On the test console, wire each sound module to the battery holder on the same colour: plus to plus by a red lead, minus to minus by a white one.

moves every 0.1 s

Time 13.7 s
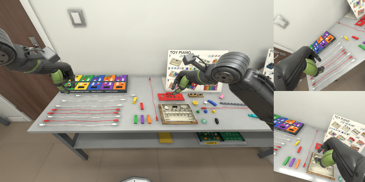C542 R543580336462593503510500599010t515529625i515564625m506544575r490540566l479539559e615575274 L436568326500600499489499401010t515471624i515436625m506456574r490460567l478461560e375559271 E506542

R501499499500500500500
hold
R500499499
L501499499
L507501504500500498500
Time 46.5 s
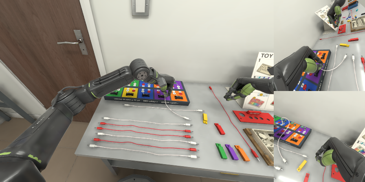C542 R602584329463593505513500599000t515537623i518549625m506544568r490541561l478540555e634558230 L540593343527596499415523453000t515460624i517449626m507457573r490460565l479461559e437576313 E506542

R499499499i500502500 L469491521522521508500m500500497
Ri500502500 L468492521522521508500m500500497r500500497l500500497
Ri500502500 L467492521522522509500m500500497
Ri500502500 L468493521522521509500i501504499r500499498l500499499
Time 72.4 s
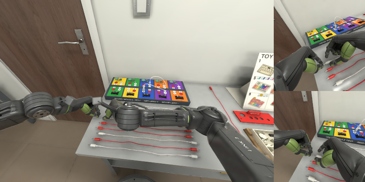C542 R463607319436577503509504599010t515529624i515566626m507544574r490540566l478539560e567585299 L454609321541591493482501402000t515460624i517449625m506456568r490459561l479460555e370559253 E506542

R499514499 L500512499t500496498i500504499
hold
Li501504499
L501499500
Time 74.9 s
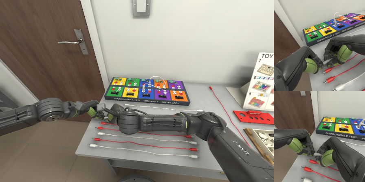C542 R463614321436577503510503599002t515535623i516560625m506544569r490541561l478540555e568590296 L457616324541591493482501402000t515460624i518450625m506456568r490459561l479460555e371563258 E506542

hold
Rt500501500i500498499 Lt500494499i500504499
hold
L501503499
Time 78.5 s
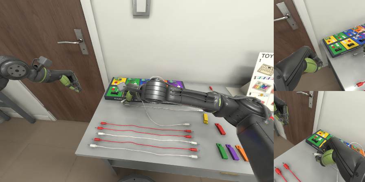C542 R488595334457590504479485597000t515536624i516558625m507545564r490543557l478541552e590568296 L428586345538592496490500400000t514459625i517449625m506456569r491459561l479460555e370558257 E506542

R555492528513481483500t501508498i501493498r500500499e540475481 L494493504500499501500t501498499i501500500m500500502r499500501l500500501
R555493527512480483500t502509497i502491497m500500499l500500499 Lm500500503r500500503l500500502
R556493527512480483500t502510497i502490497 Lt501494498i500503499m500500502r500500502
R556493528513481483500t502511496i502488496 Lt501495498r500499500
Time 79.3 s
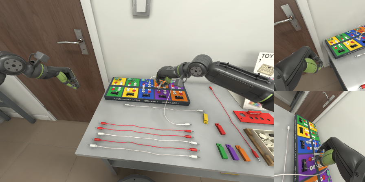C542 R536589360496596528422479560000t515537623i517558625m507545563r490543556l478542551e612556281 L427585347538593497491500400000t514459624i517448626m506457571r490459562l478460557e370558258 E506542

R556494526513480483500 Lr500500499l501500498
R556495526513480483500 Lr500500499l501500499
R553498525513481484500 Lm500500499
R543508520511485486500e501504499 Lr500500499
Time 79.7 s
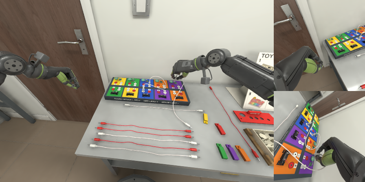C542 R560587372507588546406491532000t515537623i517558625m507545563r490543556l478542551e614558279 L427585347538593497491500400000t514459624i518448626m506457569r490459561l479460555e370558258 E506542

R531518514508489490500 Lt501496499
R517525507504494494500t502508498i501491497
R506526502t501504499i500495498
R501517499m500500501l501499500
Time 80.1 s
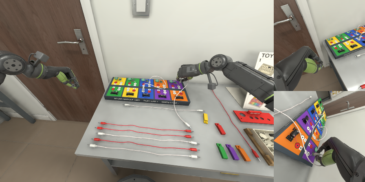C542 R568597377510584553402498522000t516537624i516558625m507545563r490543556l478542551e614562279 L427584347538593497491500400000t514459624i518448626m506457568r490459561l479460555e370558258 E506542

Rl501499501 Li500503499
Rr500500501
hold
Lt501497499
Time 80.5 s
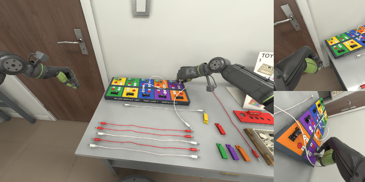C542 R568598377511584553402498522000t516537624i516558625m507545564r490543557l478541552e614562279 L427584347538593497491500400000t514459624i518448626m506457568r490459561l479460555e370558258 E506542

hold
L501499499
R500498499 L502499499
hold
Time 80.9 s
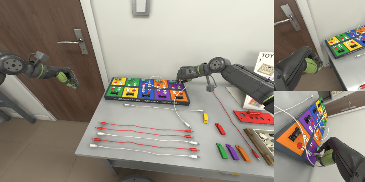C542 R568598377511584553403498522000t516537624i516558625m507545564r490543557l478541552e614562279 L427584347538593497491500400000t514459624i518448626m506457568r490459561l479460555e370558258 E506542

hold
R500500499
R500502499501500500500
R500505500
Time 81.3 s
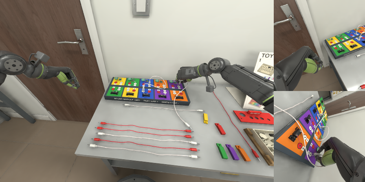C542 R568599377511584554402498522000t516537624i516558625m507545564r490543557l478541552e614563279 L427584347538593497491500400000t514459624i518448626m506457568r490459561l479460555e370558258 E506542

R501505500
R500503500500500499500
R500501499
R500501499
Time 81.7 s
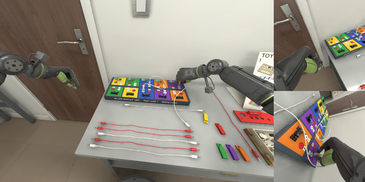C542 R568601377512584554402499522000t516537624i516558625m507545564r490543557l478541552e614563279 L427584347538593497491500400000t514459624i518448626m506457568r490459561l479460555e370558258 E506542

R501501499
R501502499
hold
Ri501494498
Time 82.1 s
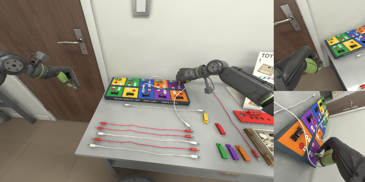C542 R568601377512583554402499522000t515537623i516558625m507545564r490543557l478541552e614564279 L427584347538593497491500400000t514459624i518448626m506457568r490459561l479460555e371558258 E506542

Rt501507498i501492498r500500499
Rt501509497i501491497l500500499
R501500499t502511496i502488496m500500499
R500496499t502512496i502487495r500501499l500501499
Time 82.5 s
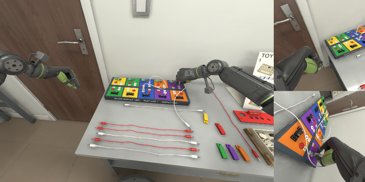C542 R568601377512584554402499522000t515537623i516558625m507545563r490542556l478541551e614564279 L427584347538593497491500400000t514459624i518448626m506457568r490459561l479460555e371558258 E506542

R498491499t502512496i502486495
R498491500t502510497i502488496
R499495499t501505498i501493498
Rt501504499i501495499
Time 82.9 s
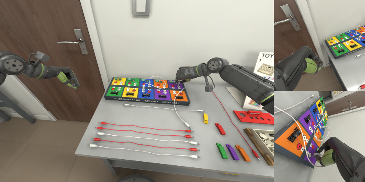C542 R567599377512584554402499522000t515536623i516558625m507545563r490543556l478542551e614563279 L427584347538593497491500400000t514459624i518448626m506457568r490459561l479460555e370558258 E506542

Rm500500501r500499501l501499501
hold
R503502499501500501500t501506498
R504504499502500502500
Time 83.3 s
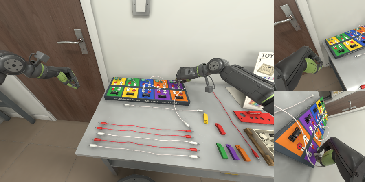C542 R568600377511583554403498522000t516536623i516558625m507545564r490542557l478541552e614563279 L427584347538593497491500400000t514459624i518448626m506457568r490459561l479460555e371558258 E506542

R503504498 Lt501497498
R501501499 Li501503499
R500501499
R500502499
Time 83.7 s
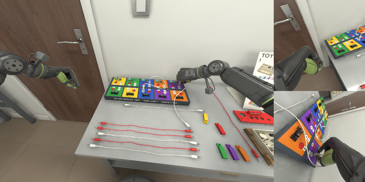C542 R568601377510583555403497522000t516537623i516558625m507545564r490542557l478541552e615564278 L427584347538593497491500400000t514460623i518449626m506457568r490459561l479460555e370558258 E506542

R500502499 Li500502499
R501502499
Lt500497499
Rt501506498i501492497
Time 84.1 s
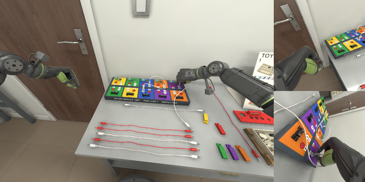C542 R568601377510583555403497522000t515537623i516558625m507545564r490542557l478541552e615565278 L427584347538593497491500400000t514460623i518448625m506457568r490459561l479460555e370558258 E506542

Rt501505499i501493498
hold
Ri501494498
R502499499
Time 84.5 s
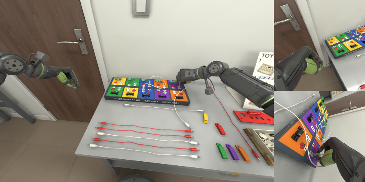C542 R568601377510583555403497522000t515536624i516558625m507545564r490542557l478541552e615565278 L427584347538593497491500400000t514460623i518448625m506457568r490459561l479460555e370558258 E506542

hold
R502499498
hold
Li500503499
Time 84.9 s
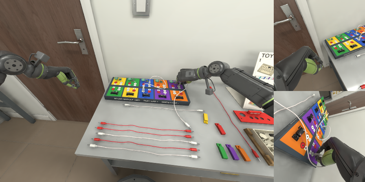C542 R569601377510583555403497522000t515536624i516558625m507545564r490542557l478541552e615565278 L427584347538593497491500400000t514460623i518448625m506457568r490459561l479460555e370558258 E506542

hold
Lt501497499
R501500500t501508498i501492498
R500500500500503499500t501510497i501490497
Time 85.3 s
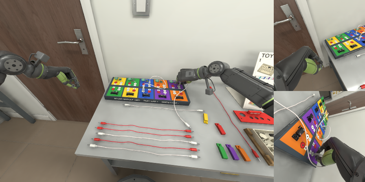C542 R569602377511583555403497523000t515537624i516558625m507545564r490542557l478541552e615565278 L427584347538593497491500400000t514460623i518448625m506457568r490459561l479460555e370558258 E506542

R500500500500506497500t501511497i501489496r500501499
R500501500500509498500t501512496i502487495m500500499
R500501500500512500500t502511497i502488496l500501499e502493498
R500501499500512500500t502512496i502487496
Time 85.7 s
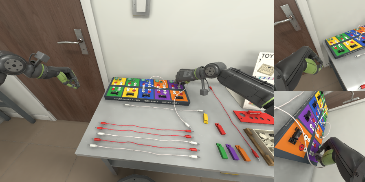C542 R569602377520583552407499536000t515537624i516558625m507545563r490543556l478542551e615563278 L427585347538593497491500400000t514460623i518448625m506457568r490459561l479460555e371558258 E506542

R501502498500511500500t503515494i503485494
R501502499500507500500t502517493i503482492
R502501499t503519492i504479491
Rt503522491i504477490
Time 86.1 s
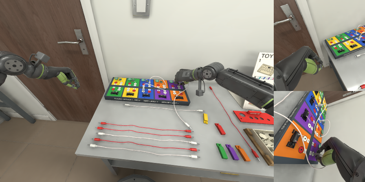C542 R569602377524583551410499544000t515538623i516557625m507545563r490543556l478542551e615561278 L427585347538593497491500400000t514460623i518448625m506457568r490459561l479460555e371558258 E506542

Rt503524490i505475489
Ri505475488
R501502498500505500500
R501503499500513499500
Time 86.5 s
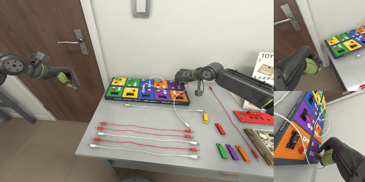C542 R568602377527583550413499548000t515538624i516557625m507545563r490543556l478542551e615561278 L427585347538593497491500400000t514460623i518448625m506457568r490459561l479460555e371558258 E506542

R500504499500517499500
R500504499500518500500
R501504499500513500500e497497503
R501502499500506500500
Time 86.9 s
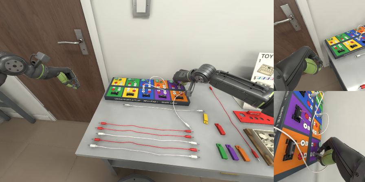C542 R568604377536582543424499566000t515538624i516557625m507545563r490543556l478542551e614561279 L427585347538593497491500400000t514460623i518448625m506457568r490459561l479460555e371558258 E506542

hold
hold
hold
hold
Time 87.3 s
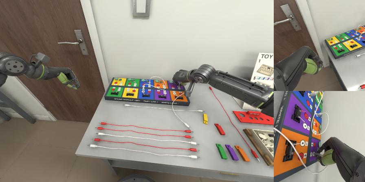C542 R568604377537582543425499566000t515538624i516557625m507545563r490543556l478542551e614561280 L427585347538593497491500400000t514460623i518448625m506457568r490459561l479460555e371558258 E506542

hold
hold
hold
hold
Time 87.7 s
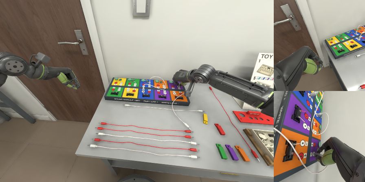C542 R568604377537582543425499566000t515538624i516557625m507545563r490543556l478542551e614561280 L427585347538593497491500400000t514460623i518448625m506457568r490459561l479460555e371558258 E506542

hold
hold
hold
R502502499499495500500t503525488i505474487
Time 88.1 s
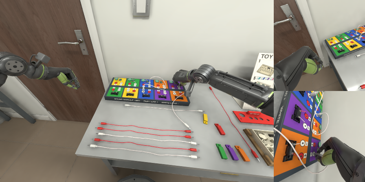C542 R568604377536582543424499565000t515538624i516557625m507545563r490543556l478542551e614561280 L427585347538593497491500400000t514460623i518448625m506457568r490459561l479460555e371558258 E506542

R502503499499489500500t504526488i506473487
R503504498499485500500
R504505498499484500500
R505505498499484500500 Lt501496499
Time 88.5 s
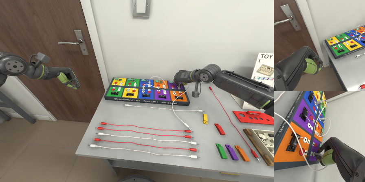C542 R568604377527582550412499548000t515538623i516557625m507545563r490543556l478542551e615561278 L427585347538593497491500400000t514460623i518448625m506457568r490459561l479460555e371558258 E506542

R504506498499485500500
R504506498499490500500
hold
hold
